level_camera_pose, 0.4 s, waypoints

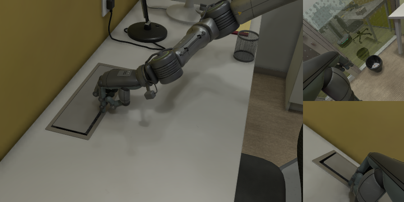R -107 729 941, -33 94 5, -92 -34 20, 0, tips 25 52 96, 21 55 148, 7 52 89, -12 48 79, -26 46 71. L 765 542 253, 0 100 0, 45 0 89, 114, tips 18 13 147, 25 -124 148, 5 -125 149, -15 -125 145, -33 -123 122. Camera 744, 3 59 80, 100 -5 0
R473682485467594505408466520000t500500500i500500500m500500500r500500500l500500500 L691635313500600500545500589114t500500500i500500500m500500500r500500500l500500500

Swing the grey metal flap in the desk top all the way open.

R472683486467594505408466519000t501501501i498506502
